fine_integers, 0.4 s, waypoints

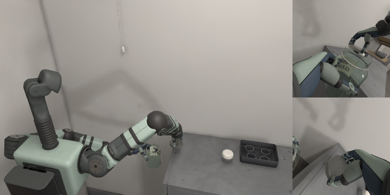R 500 -459 121, -1 1 -100, 100 -3 -1, 69, tips 13 0 105, 17 81 105, 3 81 105, -11 76 102. L 435 -334 67, -28 -92 -26, -96 29 0, 81, tips 13 13 102, 17 -81 105, 3 -81 106, -10 -80 102. Camera -638 -660 1142, 81 26 -53, 28 -96 -5
49956,-45911,12113,-22427,-21867,24,6870,1300,-19,10461,1744,8119,10532,298,8103,10528,-1058,7587,10212,43489,-33402,6706,11528,-15488,8795,8060,1296,1343,10207,1728,-8070,10521,276,-8076,10585,-1008,-8029,10248

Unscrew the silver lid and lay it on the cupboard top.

51934,-49017,4988,-28329,-13509,-23,5325,1427,3783,9961,1597,5700,10539,477,6712,10391,-952,7105,10212,43553,-33364,6733,11523,-15477,8795,6669,1088,-1354,10510,1700,-5331,10421,308,-6566,10523,-972,-7304,10340
